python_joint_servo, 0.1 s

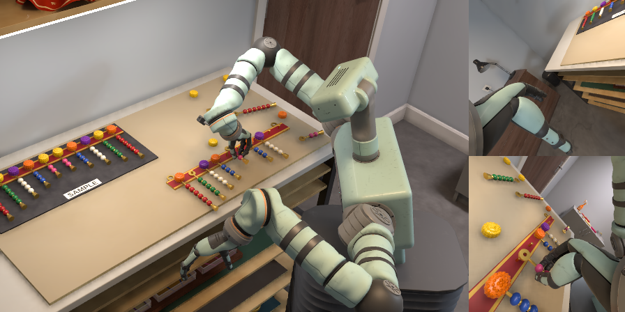R joints 121 64 -98 115 -107 135 -23, 410 -213 48, 0 0 -100, -73 -68 0, 10, tips 13 27 104, 17 50 106, 4 51 105. L joints 137 111 -95 123 115 -98 87, 475 374 182, 0 0 -100, -96 -29 0, 81, tips 13 10 103, 18 -89 104, 3 -90 105. Torso joints 132. Base. Camera 485 1325 1227, -3 -79 -61, -100 -3 9
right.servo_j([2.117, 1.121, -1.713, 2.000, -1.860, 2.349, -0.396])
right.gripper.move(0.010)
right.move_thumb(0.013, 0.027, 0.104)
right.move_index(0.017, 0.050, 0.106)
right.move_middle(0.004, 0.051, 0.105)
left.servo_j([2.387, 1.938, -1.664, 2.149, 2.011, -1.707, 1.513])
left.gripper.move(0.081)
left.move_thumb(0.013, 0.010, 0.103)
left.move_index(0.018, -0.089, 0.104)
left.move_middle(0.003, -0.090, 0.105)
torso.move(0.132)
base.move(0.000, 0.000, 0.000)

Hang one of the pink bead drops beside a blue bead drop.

right.servo_j([2.088, 1.108, -1.709, 1.997, -1.865, 2.324, -0.372])
right.gripper.move(0.000)
right.move_thumb(0.015, 0.044, 0.098)
right.move_index(0.017, 0.037, 0.101)
right.move_middle(0.004, 0.046, 0.103)
